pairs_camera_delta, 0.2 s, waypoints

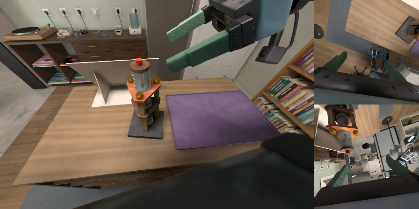R 32 -104 188, -86 28 42, -6 76 -64, 110. L -343 43 121, 0 65 76, 97 -20 17, 110. Base. Camera 503, 0 -65 -76

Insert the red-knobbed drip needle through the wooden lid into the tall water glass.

done
